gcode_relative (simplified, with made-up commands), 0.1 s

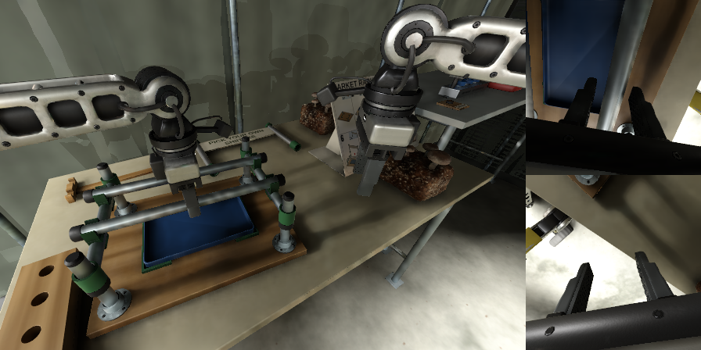R 380 -260 212, 0 0 -100, 90 -43 0, 52. L 459 42 145, 0 -1 -100, -99 -16 0, 40. Base. Camera 125 -20 445, 78 -18 -60, -23 -97 0

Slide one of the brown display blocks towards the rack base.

G4 P0
